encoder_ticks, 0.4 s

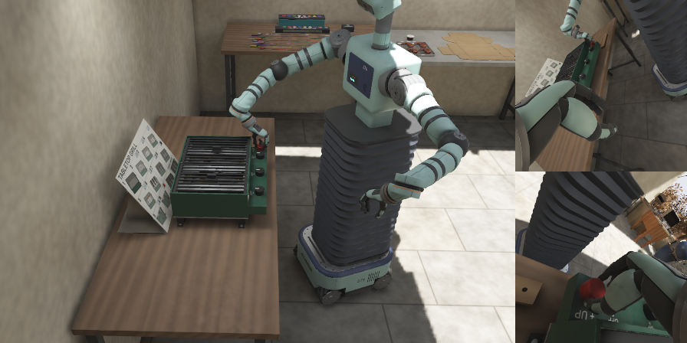R joints 62 29 -67 57 139 -101 -74, 461 -105 121, 0 0 -100, -72 69 0, 19, tips 12 16 104, 13 58 105, 5 36 62. L joints 0 79 7 71 151 -111 -53, 328 570 257, 0 0 -100, -34 94 0, 26, tips 13 -20 105, 18 -58 105, 4 -59 105. Torso joints 350. Base. Camera 1023 1418 1176, -27 -76 -59, -94 33 1
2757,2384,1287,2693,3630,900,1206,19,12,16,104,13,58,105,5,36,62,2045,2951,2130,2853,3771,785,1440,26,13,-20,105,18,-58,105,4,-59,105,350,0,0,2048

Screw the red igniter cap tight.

2676,2569,1260,3018,3310,1423,1673,1,14,33,101,15,42,100,5,37,57,2045,2950,2130,2852,3771,785,1440,26,12,-20,105,18,-58,105,4,-59,105,350,0,0,2048
